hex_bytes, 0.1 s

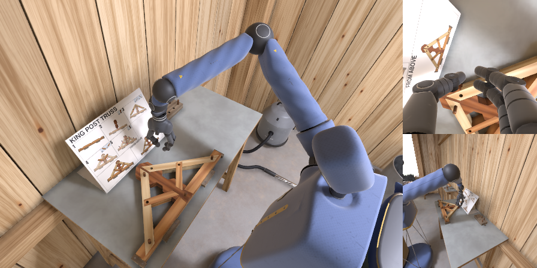R -100 916 733, 3 100 -1, 98 -3 -20, 16, tips 0 -20 177, 15 18 178, -15 18 178. Base. Camera 1024, 7 74 66, 100 -10 0

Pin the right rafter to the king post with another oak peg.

96C8107F8800800800E53800800800800800800800800800800800800
